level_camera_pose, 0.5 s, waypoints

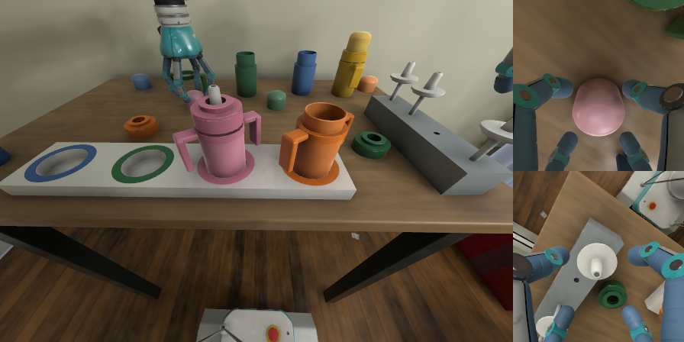R 297 57 176, 0 100 0, -98 0 22, 69, tips 0 -42 123, 41 0 123, 0 41 123, -42 0 123. L -159 162 442, 0 100 0, 9 0 100, 60, tips 0 36 123, 38 0 123, 0 -37 123, -37 0 123. Base. Camera 1001, 0 71 71, 100 0 0
R574514294500600500402500522069t500500500i500500500m500500500r500500500 L460541361500600500509500600060t500500500i500500500m500500500r500500500 B500500500

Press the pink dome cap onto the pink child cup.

R574514294500600500402500522070m500501500 L460544361500600500509500600043t500490500i492500500m500509500r509500500
